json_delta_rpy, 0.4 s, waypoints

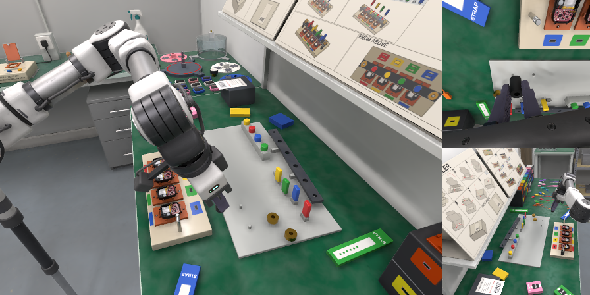R 695 -229 123, 35 8 -93, -23 97 0, 18. Base. Camera 601 -566 506, 23 77 -59, 95 -30 -2

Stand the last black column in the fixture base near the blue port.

{"arm": {"position": {"x": -76.4, "y": 27.8, "z": 2.7}, "rotation": {"roll": 0.0, "pitch": 0.8, "yaw": -0.6}, "grip": 0.14}}
